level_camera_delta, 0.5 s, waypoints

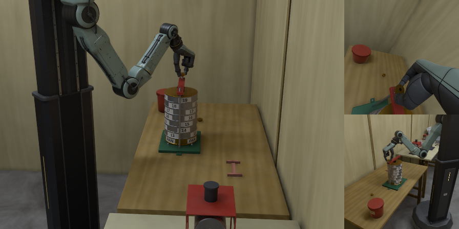R 55 640 2327, -1 100 0, 69 1 72, 13, tips 20 33 149, 20 77 150, 9 54 76, -14 51 67. Base. Camera 985, 0 35 94, 100 0 0

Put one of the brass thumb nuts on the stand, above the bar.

R501508500500500500487t501514496i502486496m500500500r500500500 B500500500
